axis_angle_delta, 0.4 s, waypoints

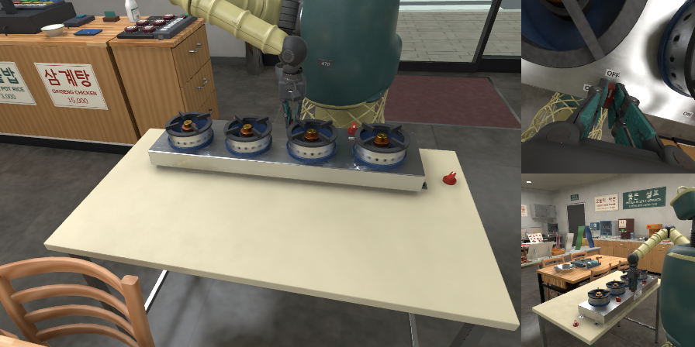R 489 -8 102, 0 -1 -100, 25 -97 0, 12. Base. Camera 1388 393 665, -67 -40 -62, -47 88 -6

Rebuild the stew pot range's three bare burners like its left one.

position: 0.0 0.1 0.4; rotation: -0.21 0.52 -0.83 0.7; gripper: 2.4
base: 0.0 0.0 0.0
